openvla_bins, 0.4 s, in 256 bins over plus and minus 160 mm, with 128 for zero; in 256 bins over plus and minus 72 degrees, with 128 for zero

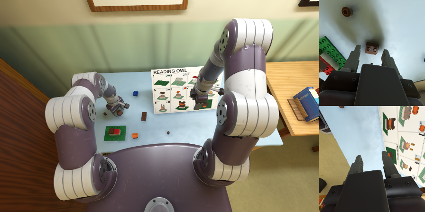R 195 -15 812, 0 48 88, -1 -88 48, 49. L -263 34 991, 0 48 88, 55 -73 40, 54. Base. Camera 919, 0 -48 -88

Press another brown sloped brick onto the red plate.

128 128 128 128 128 128 133 128 134 138 129 128 128 146 128 128 128
